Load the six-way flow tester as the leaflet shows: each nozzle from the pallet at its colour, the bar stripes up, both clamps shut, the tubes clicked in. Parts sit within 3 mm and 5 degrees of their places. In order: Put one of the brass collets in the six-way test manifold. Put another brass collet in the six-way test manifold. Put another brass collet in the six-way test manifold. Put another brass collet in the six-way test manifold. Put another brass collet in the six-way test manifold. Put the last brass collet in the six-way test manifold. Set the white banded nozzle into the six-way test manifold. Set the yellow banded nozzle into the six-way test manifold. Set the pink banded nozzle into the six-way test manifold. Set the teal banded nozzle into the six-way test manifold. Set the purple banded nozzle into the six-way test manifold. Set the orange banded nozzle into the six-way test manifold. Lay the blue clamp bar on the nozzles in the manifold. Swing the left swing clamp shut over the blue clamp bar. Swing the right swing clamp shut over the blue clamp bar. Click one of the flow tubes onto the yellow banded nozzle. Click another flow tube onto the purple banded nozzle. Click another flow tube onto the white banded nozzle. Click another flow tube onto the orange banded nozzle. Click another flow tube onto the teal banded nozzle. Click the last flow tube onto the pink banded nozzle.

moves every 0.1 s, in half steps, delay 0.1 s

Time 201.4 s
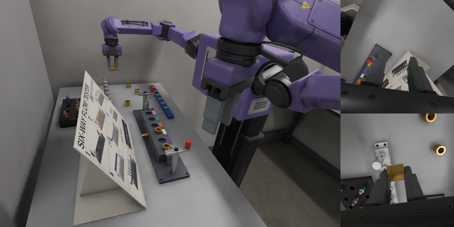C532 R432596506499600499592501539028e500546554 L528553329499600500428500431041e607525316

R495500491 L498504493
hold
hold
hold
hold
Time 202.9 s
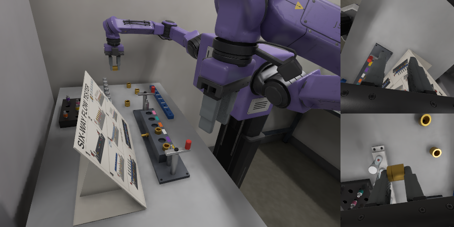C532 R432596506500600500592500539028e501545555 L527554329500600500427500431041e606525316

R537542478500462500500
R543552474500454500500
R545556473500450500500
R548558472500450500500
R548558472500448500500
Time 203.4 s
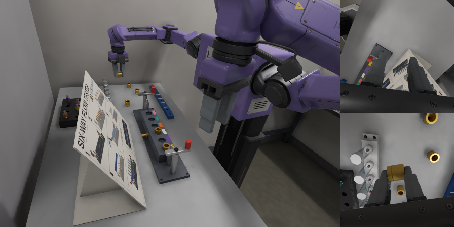C532 R439605502500600500579500562028e503550556 L527554329500600500427500431041e606525316

R548558472500448500500
R548558472500448500500
R545558473500450500500
R543556474498454499500
R533558481498464499500
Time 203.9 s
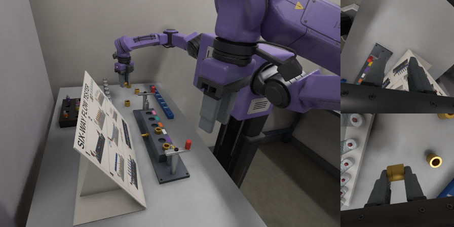C532 R448616497500600500554500584028e505556558 L527554329500600500427500431041e606525316

R523560485498476499500
R514560493500486500500
R506554496
R503544499
R500534500
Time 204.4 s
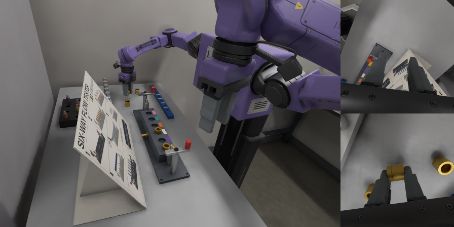C532 R452627495500600500542500591028e505556558 L527554329500600500427500431041e606525316

hold
hold
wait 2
R500500500
hold
R500500500500500500530
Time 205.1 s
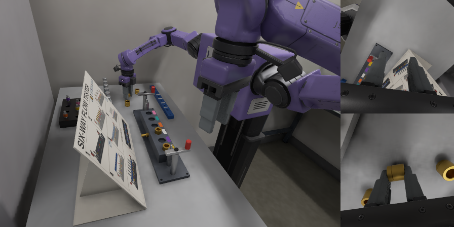C532 R452631495500600500542500591028e504554557 L527554329500600500427500431041e606525316

hold
hold
hold
R500496500
R500480500
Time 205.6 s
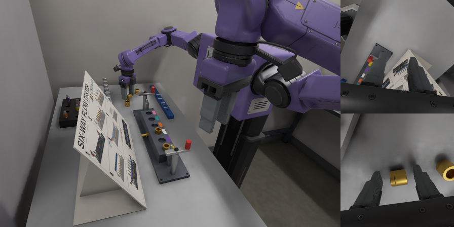C532 R452631495500600500542500591058e504553557 L527554329500600500427500431041e606525316

R500458500500502500500
R502446501496508499500e522530511
R503444503491518496500
R503460503485528494500
R504476501480538492500
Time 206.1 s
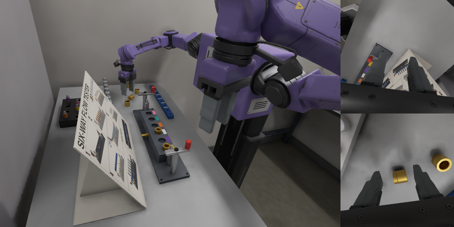C532 R452623495501600497546502589058e506558558 L528554329500600500427500431041e606525316

R503490499478542491500
R501496498476546490500
R501498496474546490500
R501500496474548490500
R501498496474548490500
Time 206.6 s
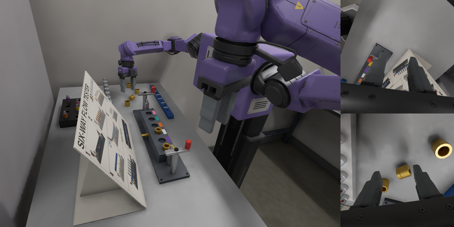C532 R452621494503598482569511572058e513566560 L527554329500600500427500431041e606525316

R501500498474548490500
R500500500474546490500
R498500499474546490500
R498500499474546490500e542542497
R498498499474548490500
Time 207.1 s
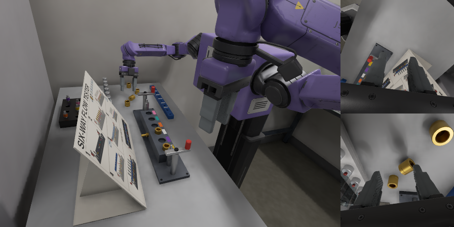C532 R452621494501593464588516545058e520574560 L527554329500600500427500431041e606525316

R498500499474548490500
R498500499474548490500
R498500499474548490500e549540491
R497498501476546490500
R497498501476546490500
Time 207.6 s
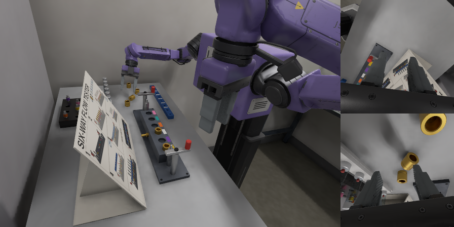C532 R452621494494586450598515513058e529581559 L527554329500600500427500431041e606525316

R497498501476546490500
R495500502474548490500e552538484
R495500502474548490500
R495500502473548492500e550522488
R495498502475544492500e548506498
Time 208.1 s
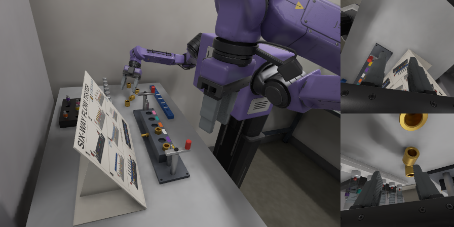C532 R451620494482578440598508480058e538588557 L527554329500600500427500431041e606525316

R497500503479538494500e540494503
R497498503483530493500
R499498502489520496500
hold
R500500500
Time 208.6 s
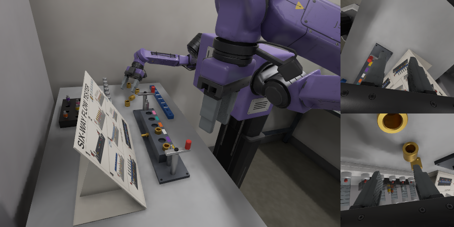C532 R450620495471571436591500459058e545588557 L528554329500600500427500431041e606525316

hold
hold
R515504495503500499500e509480510
R532510489507500498500e517464517
R543520485508498497500e521454523
R543532485508498497500e518456520
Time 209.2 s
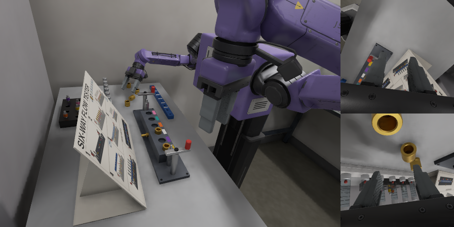C532 R452621494471572437591500458058e547586558 L527554329500600500427500431041e606525316

R530540488e512470513
R517544494e507488505
R507542498
R503536499
R500524500
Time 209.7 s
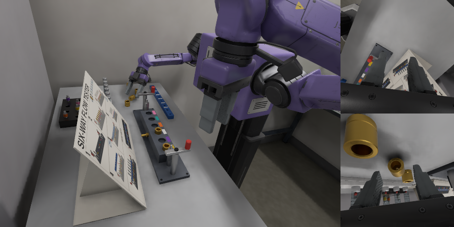C532 R457628492472574439591500459058e549581560 L527554329500600500427500431041e606525316

hold
hold
R500502500500500500460
R500500500500500500460
R500500500500500500460
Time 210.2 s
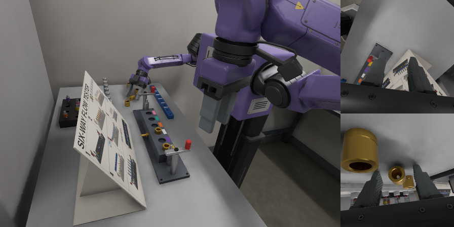C532 R457631492472574439591500459053e549582560 L527554329500600500427500431041e606525316

R500500500500500500473
R502496501
R502476501
R504456501503500499500
R506454502512504492500
R510466506522508483500e469458520
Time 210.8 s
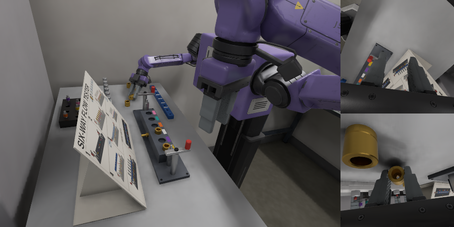C532 R458628492472574439591500459027e549581560 L527554329500600500427500431041e606525316

R514484508532510474500e448450523
R515494510538512470500
R517500511541514467500
R516502513543514467500
R519504512544514466500
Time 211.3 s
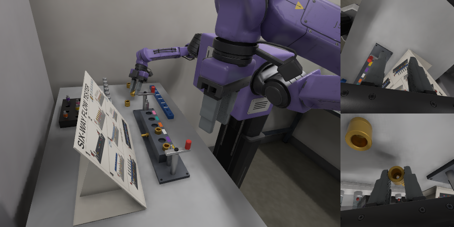C532 R460624494482588455588494453027e540572564 L527554329500600500427500431041e606525316

R521504513544514466500
R521504513542514465500
R521502513541514467500
R521502513541514467500
R521500513542514465500
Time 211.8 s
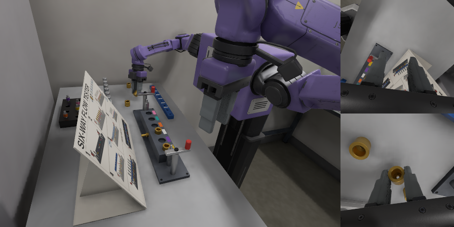C532 R464625496502599485580490441027e520559564 L527554329500600500427500431041e606525316

R521500513544514466500
R521500513544514466500
R521500513544514466500
R523500511542514465500
R522500511542514465500
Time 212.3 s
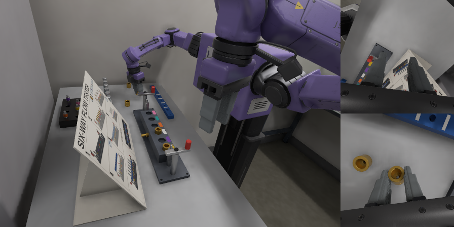C532 R468626499522597509573490432027e507554558 L527554329500600500427500431041e606525316

R522500511541514467500
R522500511541514467500
R522498511543514467500
R520498510544512466500
R519498507541512467500
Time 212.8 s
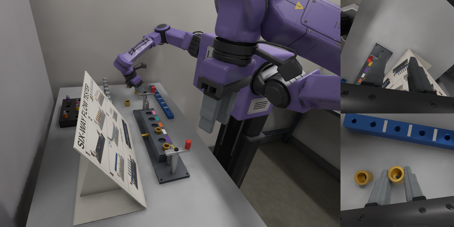C532 R472626501544585530564494424027e493550549 L527554329500600500427500431041e606525316

R515504506533510472500
R514510503524508482500
R509510504
hold
hold
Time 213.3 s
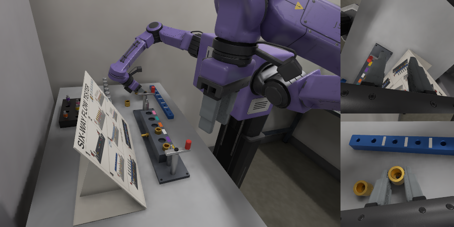C532 R475627502559568543559500419027e483548539 L527554329500600500427500431041e606525316

hold
hold
R501506498501500498500
R501512498
R501518498
R500518500499502497500
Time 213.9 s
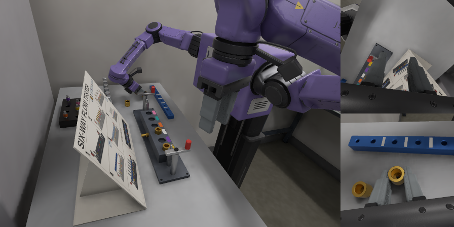C532 R475628502560567544558500419027e482548538 L527554329500600500427500431041e606525316

R500514500
hold
hold
hold
R502500501500500500515
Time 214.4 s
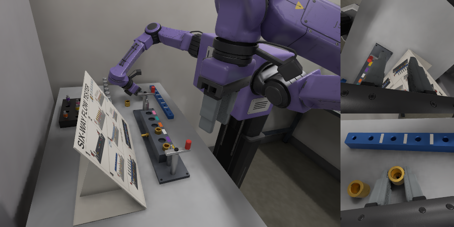C532 R475630502561566543558499418027e482549537 L528554329499600500427500431041e606525316

hold
hold
R500500500
R500496500
R500480500
R500458500
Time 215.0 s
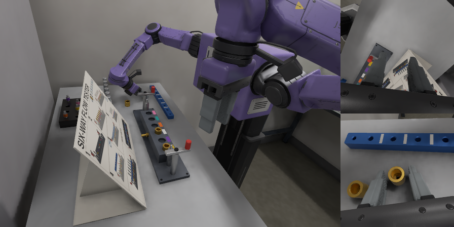C532 R475630502561566543558499418042e482549537 L527554329500600500427500431041e606525316

R500432500
R502418501499498502500e521472523
R501432503492488503500e525482529
R500458504483476504516e529498535
R500482504476466506500
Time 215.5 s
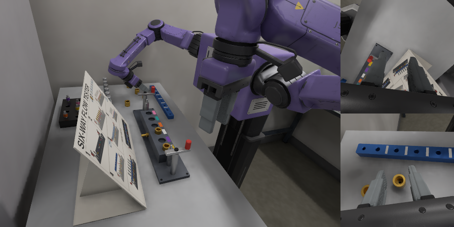C532 R476618502559568543560499420043e485545541 L528554329500600500427500431041e606525316

R499496504474460507500
R497502503473458509500
R497502501473458509500
R497504501470458510500
R497504501470458510500
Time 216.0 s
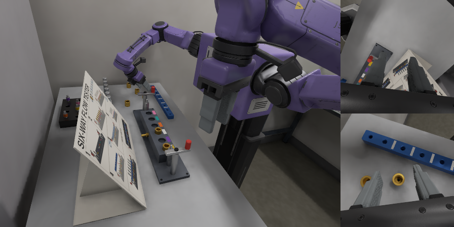C532 R475617503544578544578490439058e490547547 L527554329500600500427500431041e606525316

R496504500470458510500
R497504501471458508500
R498504499471458508500
R498506499471458508500
R498506499470458510500
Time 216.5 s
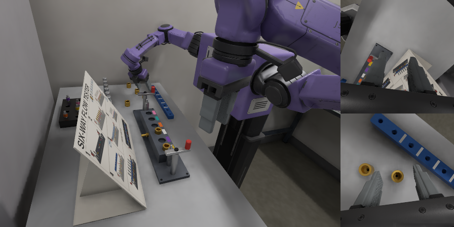C532 R475618503527589536593485468058e500551554 L527554329500600500427500431041e606525316

R499506497470458510500
R499506497470458510500
R499504497470458510500
R499504497470458510500
R500504496470458510500
